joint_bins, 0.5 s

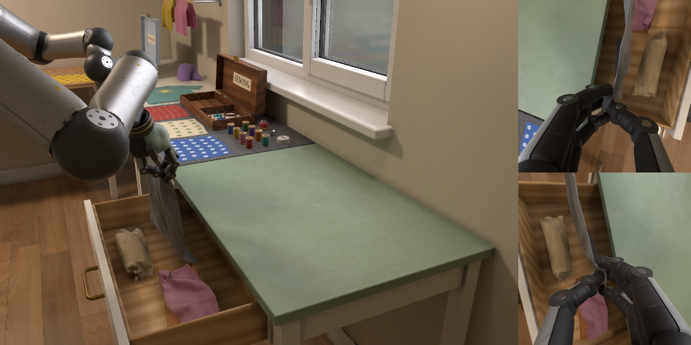R joints 46 44 -62 126 -73 -40 154, 451 -78 900, 35 34 -87, 94 -13 32, 0, tips 0 -9 146, 23 -1 145, 0 8 149, -23 -4 145. L joints 39 53 -55 129 -70 -35 147, 445 135 897, 34 -33 -88, -94 -13 -32, 0, tips 0 6 145, 23 1 145, 0 -9 149, -23 3 145. Torso joints 776. Base. Camera 238 -1102 1327, 37 84 -39, 91 -41 -1

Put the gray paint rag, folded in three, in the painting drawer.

118 127 112 133 136 105 127 0 128 128 128 128 128 128 128 128 128 128 128 128 116 130 114 134 141 107 121 0 128 128 128 128 128 128 128 128 128 128 128 128 127 128 128 128
